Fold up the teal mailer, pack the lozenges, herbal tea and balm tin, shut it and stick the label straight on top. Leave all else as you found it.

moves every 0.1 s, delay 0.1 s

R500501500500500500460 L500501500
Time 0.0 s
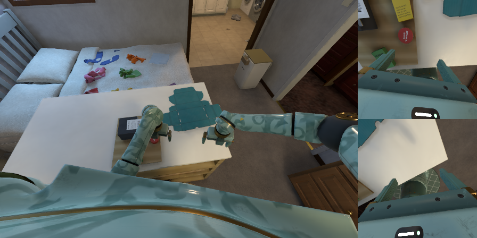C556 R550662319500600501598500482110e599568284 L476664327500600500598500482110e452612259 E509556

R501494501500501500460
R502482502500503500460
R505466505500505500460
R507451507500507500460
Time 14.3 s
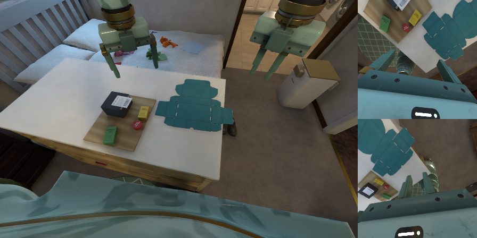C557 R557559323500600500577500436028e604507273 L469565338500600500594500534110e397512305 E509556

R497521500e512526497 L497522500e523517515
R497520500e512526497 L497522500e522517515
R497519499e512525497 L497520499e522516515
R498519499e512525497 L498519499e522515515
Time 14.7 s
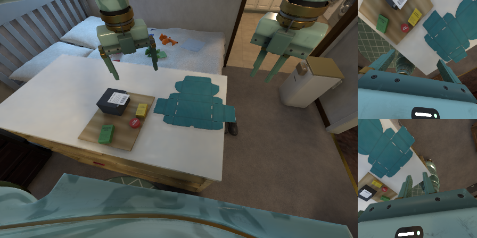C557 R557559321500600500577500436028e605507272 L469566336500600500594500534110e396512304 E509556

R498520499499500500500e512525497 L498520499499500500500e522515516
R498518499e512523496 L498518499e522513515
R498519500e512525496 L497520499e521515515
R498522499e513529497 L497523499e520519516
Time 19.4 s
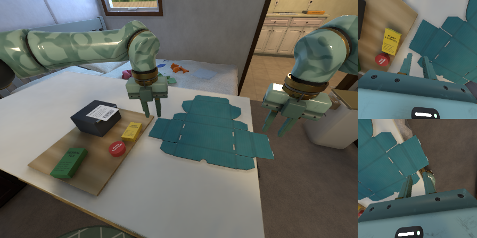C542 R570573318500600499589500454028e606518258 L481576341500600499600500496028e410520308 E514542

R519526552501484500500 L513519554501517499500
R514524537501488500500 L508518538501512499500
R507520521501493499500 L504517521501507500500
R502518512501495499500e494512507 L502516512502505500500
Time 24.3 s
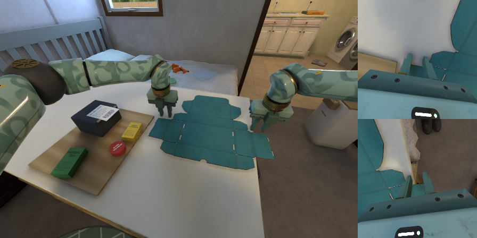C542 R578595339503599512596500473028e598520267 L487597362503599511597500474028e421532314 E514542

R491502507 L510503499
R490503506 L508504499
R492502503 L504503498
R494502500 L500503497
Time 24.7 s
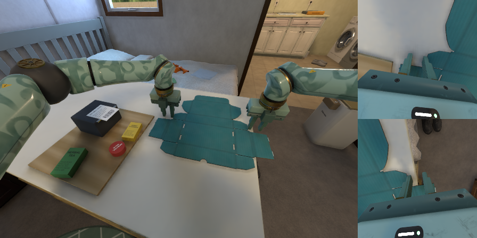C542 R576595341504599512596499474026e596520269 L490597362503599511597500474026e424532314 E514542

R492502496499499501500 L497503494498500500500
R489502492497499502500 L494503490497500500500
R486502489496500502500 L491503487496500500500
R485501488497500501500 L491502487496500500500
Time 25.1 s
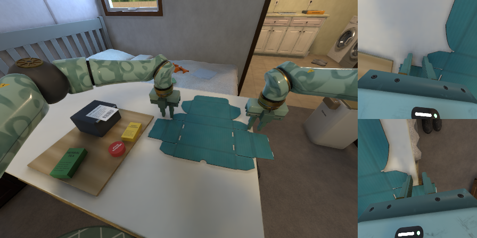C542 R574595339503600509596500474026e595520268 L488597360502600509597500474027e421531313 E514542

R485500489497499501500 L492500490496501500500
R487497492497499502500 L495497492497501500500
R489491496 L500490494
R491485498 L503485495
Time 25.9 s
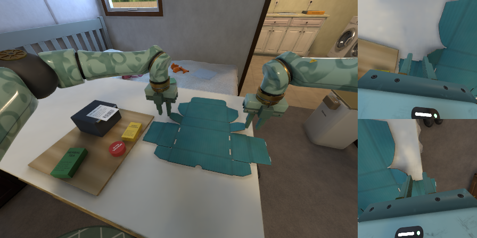C542 R569588336501600506597501474027e594516268 L487589356503600504597498474028e419527312 E514542

R493509500500500503500 L502504498501498472500
R484519502499500497500 L509507496503497467500
R485523502499500495500 L508506497503497474500
R492520500 L503503498501498486500
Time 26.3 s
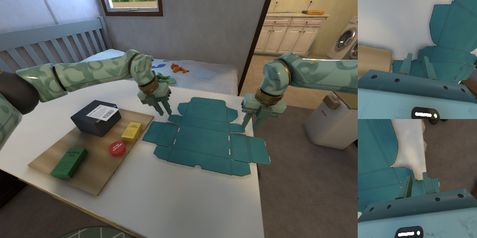C542 R565591337498600506596504474028e593519270 L489589355543590507588459477028e401541307 E514542

R498512499500500499500 L502501498500499495500
L500501499
hold
hold
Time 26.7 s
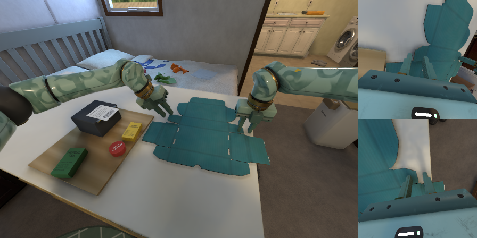C542 R564594337499600506596502474028e592520271 L490589355550586508585453478028e400542306 E514542

hold
hold
L499508499501500496500
L500514499501499492500
L504512498501497490500
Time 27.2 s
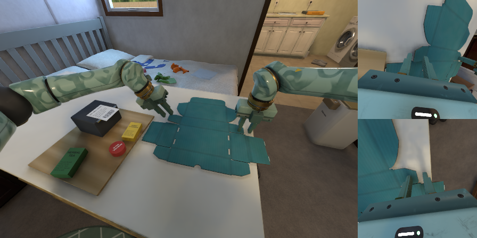C542 R564594337499600506596503474028e592520271 L490590355551585508584451477028e399543306 E514542

L511505496501497488500
L515497495501498489500
L517492495500499493500
L520488495499501505500
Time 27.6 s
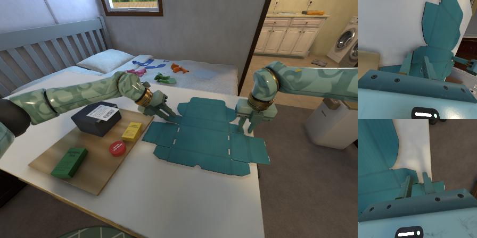C542 R565594337499600506596502474027e592520271 L495592354564576512576439480029e397549304 E514542

L521488494498504518500
L523493494497505527500
L525500494496505530500
L524509493497504525500
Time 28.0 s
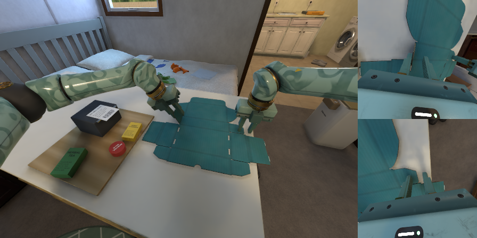C542 R565594337499600506596502474028e592520271 L503588352547588507587456478029e409540311 E514542

R499505499 L522516493498502516500
R499501499501500500500 L514519495499500508500
R499497499503500504500 L507517498500500503500
R499494499509501514500e534512480 L502511499
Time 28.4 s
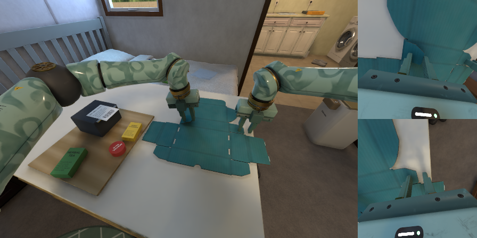C542 R565594337498600507596503474028e594520269 L513594349522597502595479476029e430535315 E514542

R498493499515502524500e550522467
R497496499518503530500e554534460
R495498501519503530500
R490498502516504524500
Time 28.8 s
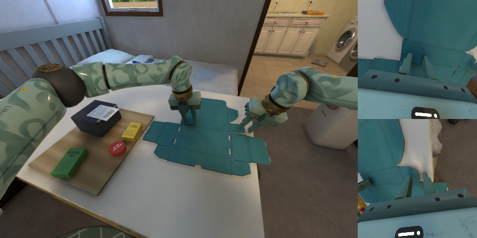C542 R564592337470592524590535475028e608526260 L513594349522598503595479475028e431535315 E514542

R485496503511504517500
R480493504506503510500
R476489505502501503500
R474487505495498493500
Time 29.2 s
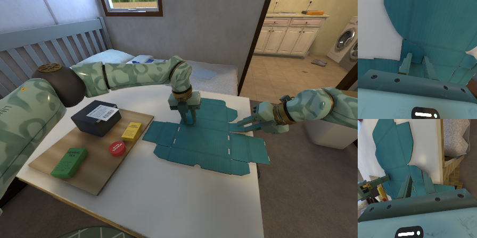C542 R560590339450576541577561479029e616535252 L513594350522598503595480475029e431535315 E514542

R475489505488495483500
R473495506484494477500
R472502507483495476500
R472511506487497481500
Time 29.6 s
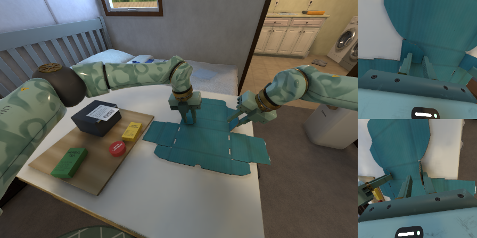C542 R549586342469592524590537476028e596522269 L513594349522598503595480475029e431535315 E514542

R476517505492498488500
R484518502
R491515501
R496509500
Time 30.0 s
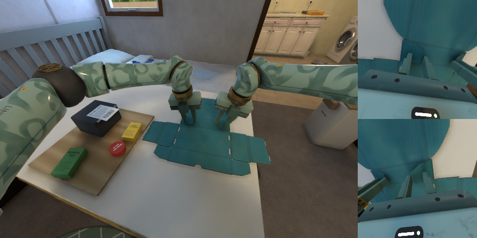C542 R541592343482597514595521475028e585523275 L513594349522598503595480475029e431535315 E514542

hold
hold
R502490499496500501500 L496490499496501500500
R507474497493499502500 L491475499492502501500
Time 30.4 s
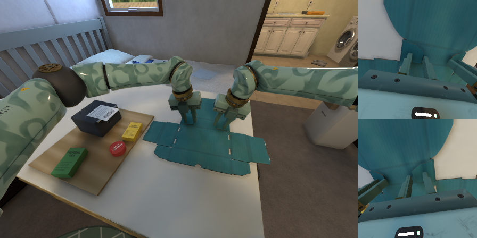C542 R541592343482598513595520475028e584523276 L513594349522598502595480475028e431534315 E514542

R513463491494499501500 L483463498494502502500
R517465482496499499500 L475466491497501503500
R517480468497500495500 L467481480500500505500
R516497456497500492500e532486476 L462499470501500508500
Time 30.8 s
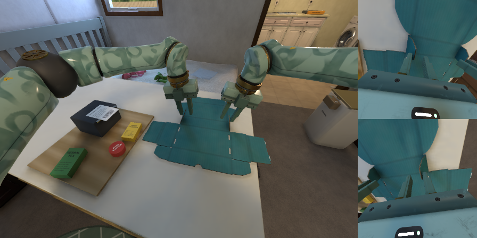C542 R547580340481598506595519475028e587517272 L507582348519598495595481475028e428527314 E514542

R515510450497500492500e535491473 L459512466502500508500
R517516450498500494500e536497473 L458518466501500506500
R517520451498500495500 L459520467501500505500
R517520452498500495500 L459521468501500505500
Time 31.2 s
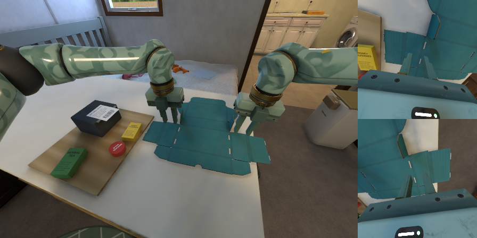C542 R554582321491600503596509474028e598510263 L492584335509600498596491474028e413525310 E514542

R517520452498500494500 L459521468501500506500
R516519454498500495500 L461521469500499505500
R510518467498500497500 L472520478500499504500
R504517483499500498500 L485518488
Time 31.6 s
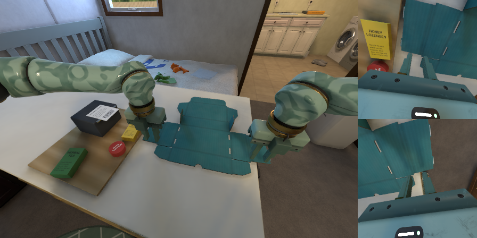C542 R562590299499600501597502474028e609511252 L474593321502600500597498475028e397528304 E514542

R498515494 L497514495
R492510499 L503511497
R489505501 L506506497
R490502502 L507505497
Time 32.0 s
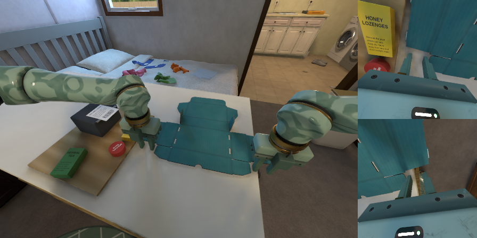C542 R561595297500600500597500474028e608512254 L474597319500600500597500475027e398529305 E514542

R494501502 L506505497
L504504498
R497498501 L503501498
R497493501 L503497498
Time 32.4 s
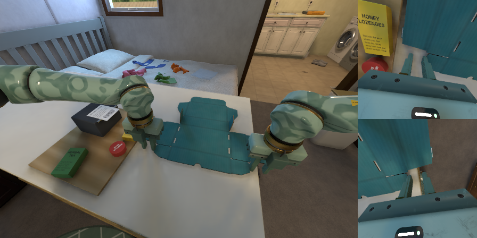C542 R560595298500600500596499474026e608512255 L475597319499600500597501475024e400529305 E514542

R494487501 L504490498
R491483501 L505484498
R491483501501499502500 L505483498500501497500
R492485501502499504500 L504485499499501494500
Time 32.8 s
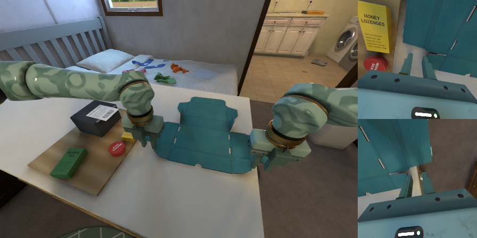C542 R560590298501600500596499474026e607509254 L476592318499600500597501475026e400526305 E514542

R495492500502500506500 L500491499498500488500
R496500500502500506500 L496496500498499482500
R491510501501500502500 L501503498497499473500
R485520502499500497500 L509507497497499468500
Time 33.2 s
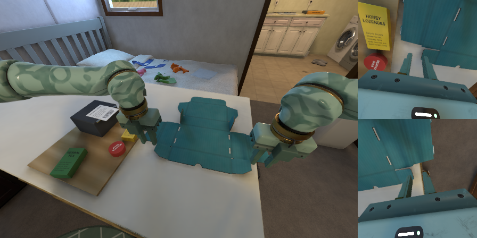C542 R558587298494600502596506474028e609510251 L476588318514599498596486475028e392529301 E514542

R487523503498500496500 L509507498498499475500
R493519501499500497500 L504503499499499487500
R498511499 L502501498499500495500
hold
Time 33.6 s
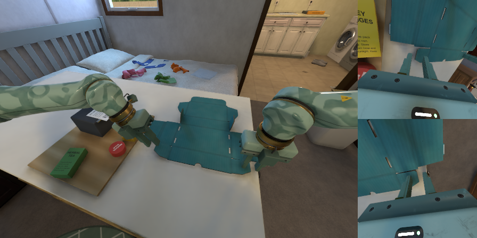C542 R554595299498600501597502474028e605513258 L480590317546589495586454477028e382539293 E514542

L498502500500500499500
hold
hold
L500508502499500497500
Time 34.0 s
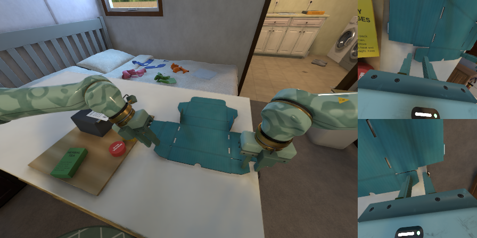C542 R554595299498600501597502474028e605513258 L480590317547588495585453478028e381540293 E514542

L501514503499500493500
L506512501499500491500
L511504498499499490500
L516498497499499490500
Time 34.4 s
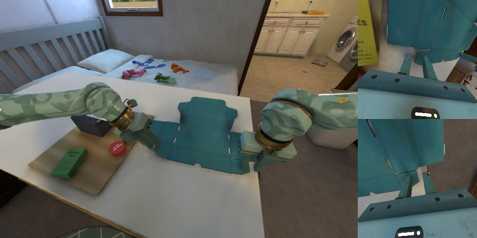C542 R554595299498600501597502474028e605513258 L481593318554584494581446478029e380543292 E514542

L518493496499500492500
L519488495500501503500
L520487494502502515500
L522492494503502525500e569466549
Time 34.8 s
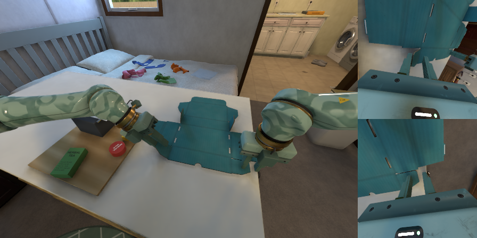C542 R555595299498600501597502474027e605513258 L489590316559580493578441479029e383543294 E514542

L524500494504501529500
L524508494504501524500
R498504499 L522516494502500515500
R498500499500500501500 L514519496501500507500
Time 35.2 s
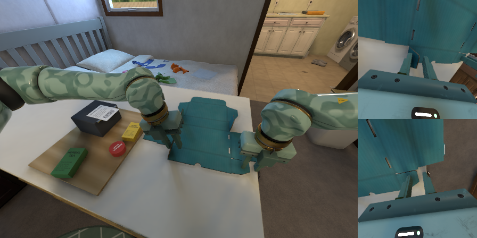C542 R554595300498600501597502474028e604513258 L499589314527596497593473475029e406532309 E514542

R498496500501500504500 L507518497
R499493501506501514500 L502512498
R499493501511501526500 L500507499
R498496501513501532500
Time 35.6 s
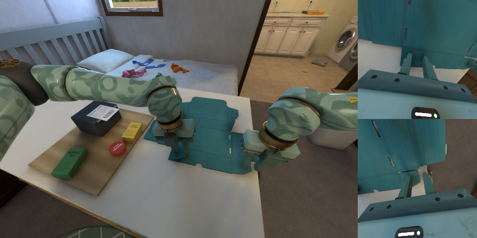C542 R554593300489599505596512474028e610515254 L504594312521598498594479474028e415532312 E514542

R496499502513502531500
R489499503510503525500e525533461 L497507500
R484498504507502517500
R480493505504501510500
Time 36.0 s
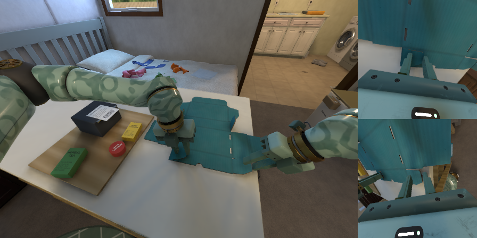C542 R552591301448582523579557478030e625530235 L503594312520598498594480474030e415532312 E514542

R476489505
R475487505497499492500
R476489505492498481500
R473495506489498474500
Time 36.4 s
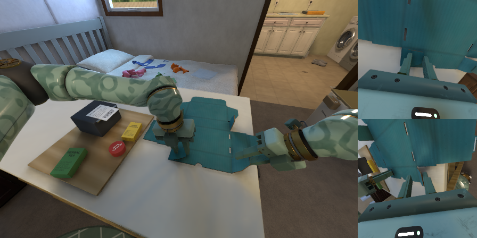C542 R546587302446581524578558479028e622527240 L503594312520598498595480474029e415531312 E514542

R472503507489498474500
R473512507492499480500
R477518506496500488500
R485519504
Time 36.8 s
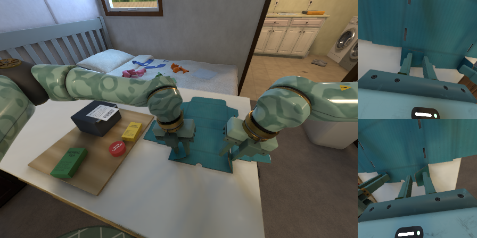C542 R534588305478597509594523475028e598513264 L504594312521598498594480474028e416531312 E514542

R491515502500500499500
R496509500
hold
hold
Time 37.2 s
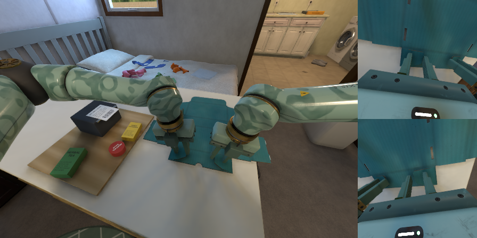C542 R531593306481598509594520474028e596515267 L504594312520598498595480474029e415531312 E514542

R503489499498499501500 L496491500498500499500
R507474497497499501522 L493475502497499500540
R509464495498503501500e520485477 L489464507498495500540e515488501
R505466493498508500500 L486465511498488501540e510479499
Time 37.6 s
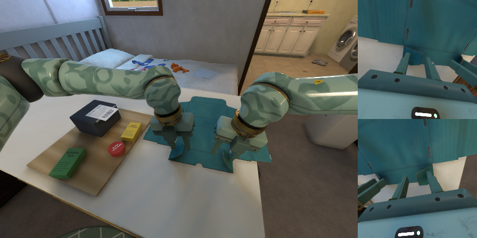C542 R534585305480598506594520474050e597512264 L502587312520598496595480476055e414529311 E514542

R489480493497518498500 L490479523497475502517
R474495493496528496500 L497492535496462504500
R465502494495533496500 L501500539496455505500
R464502493495534496500 L502500538497453506500
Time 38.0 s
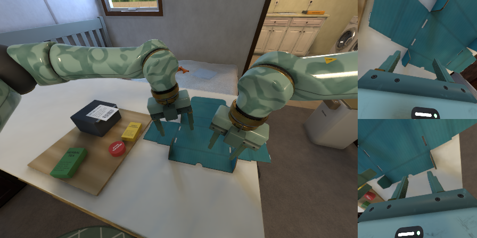C542 R526578302487599507579515441050e590504265 L500579326515599499595485526085e415523310 E514542

R464502492496534496500 L502500538497454506500
R464502492496534496500 L502501539497454506500
R464503493496534497500e477498508 L502501539497454506500
R464503493496534497500 L502503537498455506500
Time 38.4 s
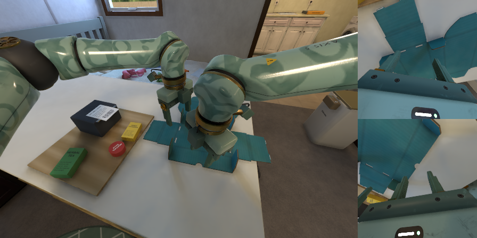C542 R514579299494600505547507412050e578502270 L502579341506600501565495576085e423522312 E514542

R465503493496533497500 L501516527499466504500
R465505494496532497500 L500530517500478502500
R466514496497528498500 L498541508500490501500
R468521499499524499500 L498542502
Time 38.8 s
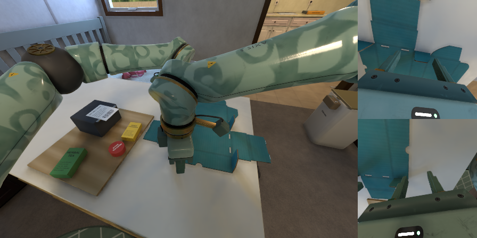C542 R499581297500600500501500400050e561502274 L503587351500600500526500596085e434525314 E514542

R473523500500519500500 L498533499
R478520500501515500500 L498521498501500500500
R486513500501509500500 L498512498
L498513498
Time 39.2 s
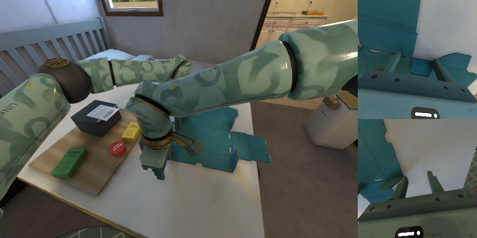C542 R489589297501600500475500403050e549508278 L503596352500600500525500597084e436532315 E514542

hold
hold
hold
hold
R499501503
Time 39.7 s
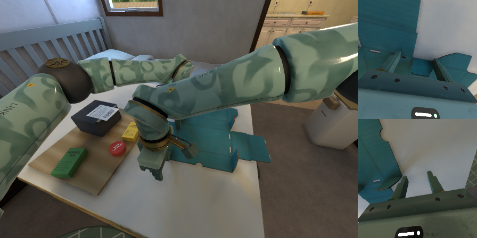C542 R489590297500600500474500403050e548509278 L503596352500600499525501597084e436532315 E514542

R500501504
R500501504
hold
hold
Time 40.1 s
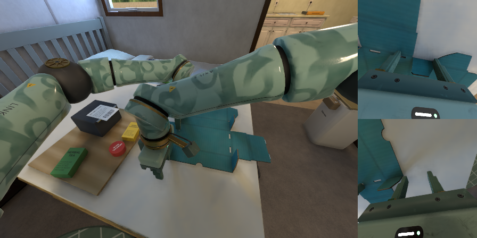C542 R489590298500600500474500403050e548509278 L503596352500600499525501597084e436532315 E514542

R501501507
R503500513
R504497517
R503493518500499500500
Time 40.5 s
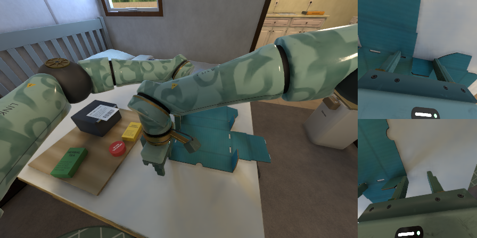C542 R490589300500600500475500403048e549509278 L503596352500600499525500597084e436532315 E514542

R504491521
R504491523501500500500
R505492524
R504495521
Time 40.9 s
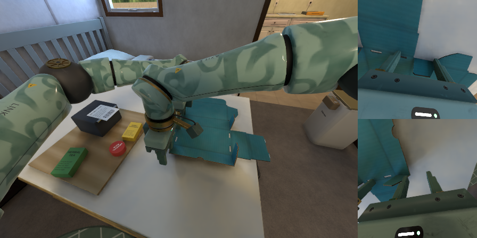C542 R492583307500600499475499403047e549508278 L503596353500600500525500597084e436532315 E514542

R500500502
R497503482
R505507479
R515510490501500500500
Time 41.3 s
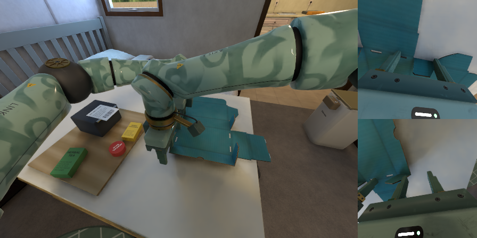C542 R492583304500600500475500403050e550507277 L503596352500600499525500597084e436532315 E514542

R520513513504500499500
R518515530507500498500
R510520527506500498500
R504524515
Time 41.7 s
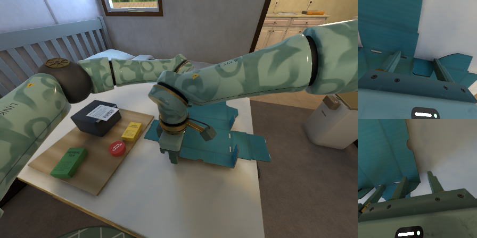C542 R500589310502600507475507404050e555509278 L503596352500600499525500597084e436532315 E514542

R501519510
R501508511500500501500
R502497513499500505500
R502489514498500510500
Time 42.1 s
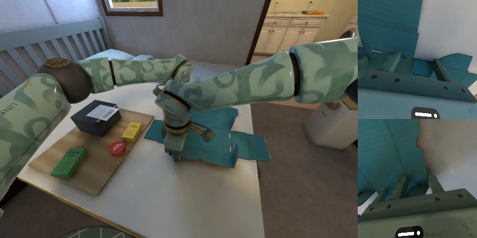C542 R501593314499600507475506403053e557512279 L503596352500600499525500597084e436532315 E514542

R504486519499500515500
R504487521501499518489
R503492517504500522500
R502499510506500525500
